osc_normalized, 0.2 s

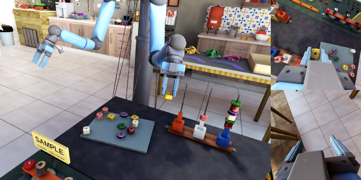R 651 -215 188, 58 0 -82, 0 -100 0, 94. L 467 592 232, 54 29 -79, 49 -87 1, 32. Base. Camera 1034 890 536, -69 -58 -43, -66 75 6

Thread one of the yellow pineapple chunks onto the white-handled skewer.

[0.000, 0.000, 0.000, 0.000, 0.000, 0.000, -1.00, -0.178, 0.169, 0.143, -0.001, -0.003, -0.090, 0.37, 0.000, 0.000, 0.000]
